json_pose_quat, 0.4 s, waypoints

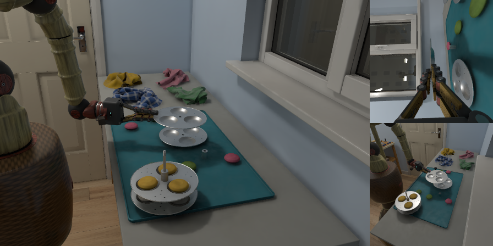R 514 26 135, 81 -58 -1, -1 0 -100, 2. Base. Camera 94 -964 617, 44 79 -43, 88 -48 3
{"arm": {"position": [0.514, 0.026, 0.135], "rotation": [0.321, -0.327, 0.631, -0.626], "gripper": 0.002}, "base": [0.000, 0.000, 0.000]}

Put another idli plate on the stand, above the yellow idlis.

{"arm": {"position": [0.451, -0.093, 0.181], "rotation": [0.161, -0.161, 0.690, -0.687], "gripper": 0.000}}
